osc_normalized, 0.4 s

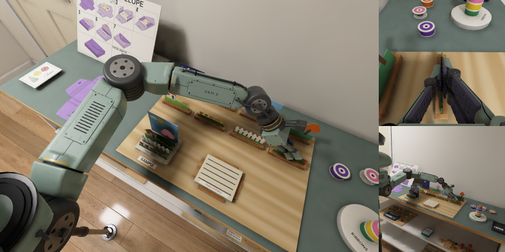R 806 -358 56, 15 -77 -62, -98 -20 0, 1. Base. Camera 382 -220 583, 44 31 -84, 64 -76 6

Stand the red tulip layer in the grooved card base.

[-0.073, 0.042, 0.155, 0.000, 0.000, 0.000, 0.99, 0.000, 0.000, 0.000]
